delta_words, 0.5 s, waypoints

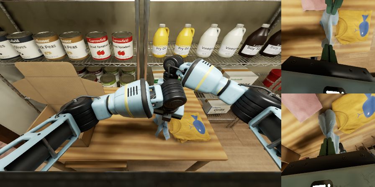R 135 439 394, -5 98 -19, 96 -1 -29, 2. L 117 440 289, 8 97 21, 96 -1 -29, 2. Base. Head 0 44. Camera 1438, 0 69 72, 100 0 0

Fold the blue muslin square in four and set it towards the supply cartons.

R right 1 down 1 near 3 ccw 5 tipright 2 open 2 L right 11 down 2 near 5 tipnear 1 ccw 5 tipright 1 open 1 E500500
